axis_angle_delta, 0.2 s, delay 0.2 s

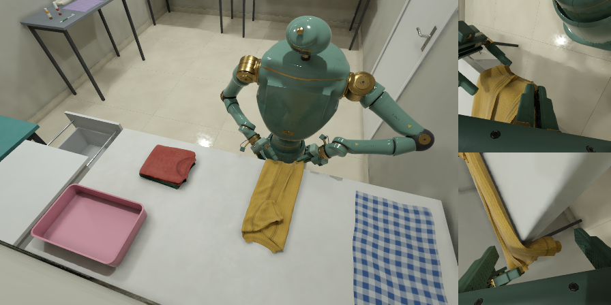R 315 -51 -16, 48 75 -46, -26 -39 -89, 110. L 283 92 6, 0 -67 -75, -1 75 -67, 4. Base. Camera 1056 13 964, -58 -23 -78, -32 95 -3

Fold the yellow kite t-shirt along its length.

right position: 0.5 2.3 -0.1; rotation: 0.97 -0.04 -0.22 0.6
left position: 0.0 0.0 0.0; rotation: 0.77 -0.54 -0.33 0.1; gripper: 0.0
base: 0.0 0.0 0.0
